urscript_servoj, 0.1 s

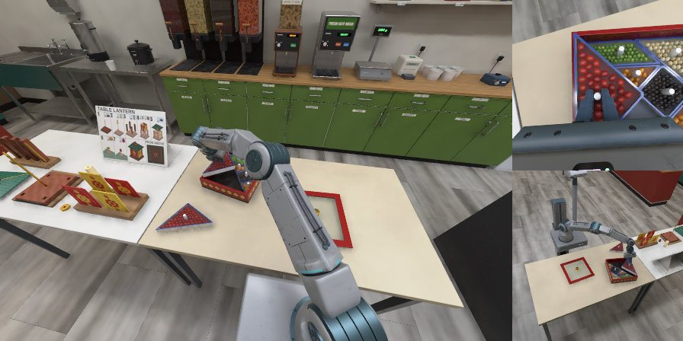R joints -30 62 32 55 -59 61 82, 652 455 958, 45 -8 -89, -20 -98 -2, 12. Torso joints 551. Base. Camera 4 164 1565, 70 12 -71, 17 -99 0
servoj([-0.5249, 1.0888, 0.5629, 0.9634, -1.0341, 1.0730, 1.4289])
rq_move(226)
set_torso([0.551])
set_base([0.000, 0.000, 0.0000])

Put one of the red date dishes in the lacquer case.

servoj([-0.5268, 1.0980, 0.5530, 0.9736, -1.0398, 1.0550, 1.4432])
rq_move(254)
set_base([0.000, 0.000, 0.0002])
